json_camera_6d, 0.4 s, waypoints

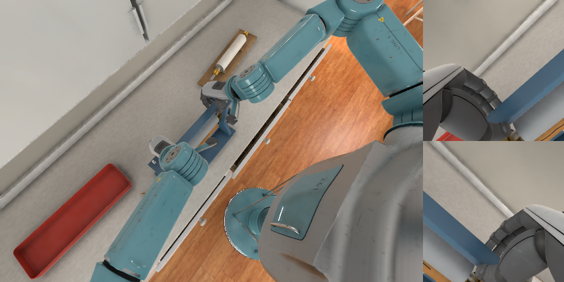R 6 -112 652, -1 36 93, -79 -58 21, 23, tips 15 28 124, 21 65 125, 4 66 125. L -125 45 592, -1 36 93, 79 58 -22, 23, tips 15 -29 124, 21 -66 125, 4 -67 125. Base. Camera 801, 1 -35 -93
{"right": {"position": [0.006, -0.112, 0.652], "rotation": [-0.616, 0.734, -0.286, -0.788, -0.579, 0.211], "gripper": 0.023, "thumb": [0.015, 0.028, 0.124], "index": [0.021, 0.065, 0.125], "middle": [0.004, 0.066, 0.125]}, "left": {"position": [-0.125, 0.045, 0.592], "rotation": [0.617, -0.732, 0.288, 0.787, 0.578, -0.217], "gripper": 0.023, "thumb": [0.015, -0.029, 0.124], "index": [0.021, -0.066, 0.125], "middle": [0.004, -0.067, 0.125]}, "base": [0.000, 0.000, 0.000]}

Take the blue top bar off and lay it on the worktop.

{"right": {"position": [0.007, -0.126, 0.615], "rotation": [-0.616, 0.734, -0.286, -0.787, -0.580, 0.210], "gripper": 0.008, "thumb": [0.017, 0.051, 0.117], "index": [0.020, 0.051, 0.120], "middle": [0.004, 0.058, 0.122]}, "left": {"position": [-0.124, 0.030, 0.554], "rotation": [0.617, -0.732, 0.288, 0.787, 0.579, -0.214], "gripper": 0.007, "thumb": [0.017, -0.052, 0.116], "index": [0.020, -0.050, 0.120], "middle": [0.004, -0.057, 0.122]}, "base": [0.000, 0.000, 0.000]}
